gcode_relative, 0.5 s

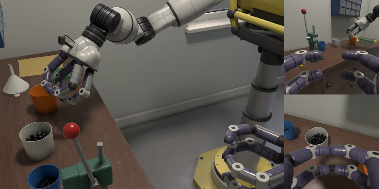R 1027 -96 935, 71 20 -68, 27 -96 0, 0, tips 29 -13 210, 29 9 210, -29 19 210, -29 -17 210. L 726 421 949, 74 -67 -7, -67 -74 0, 50, tips 29 38 212, 29 -38 212, -29 -38 212, -29 37 212. Camera 1163 770 1468, -42 -74 -53, -87 49 0

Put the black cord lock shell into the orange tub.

T1 G91 G1 X29.0 Y-100.6 Z-1.0
T2 G91 G1 X0.0 Y0.0 Z0.0 A0.0 B0.0 C0.0 S49.4
